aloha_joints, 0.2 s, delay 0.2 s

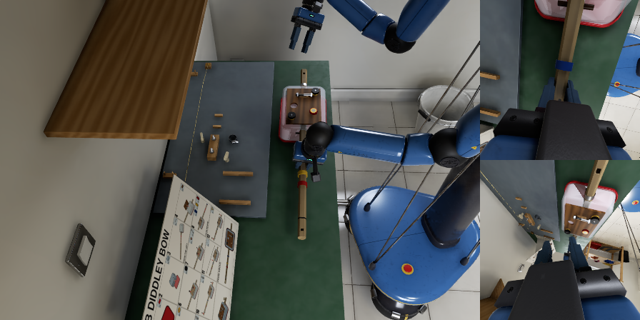R joints 49 10 104 46 -114 60, 441 -406 222, 42 51 -75, -90 11 -43, 37. L joints -25 16 73 13 -78 -82, 511 -45 52, 9 -29 -95, -95 26 -17, 23. Torso joints 816. Base. Camera 755 706 1142, -4 -60 -80, -98 16 -8
[-0.443, 0.287, 1.281, 0.234, -1.358, -1.439, 0.24, 0.851, 0.180, 1.823, 0.801, -1.992, 1.053, 0.39, 0.816, 0.000, 0.000, 0.000]

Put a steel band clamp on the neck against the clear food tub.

[-0.442, 0.287, 1.281, 0.235, -1.358, -1.440, 0.47, 0.743, 0.267, 1.711, 0.823, -1.985, 0.476, 0.42, 0.816, 0.000, 0.000, 0.000]
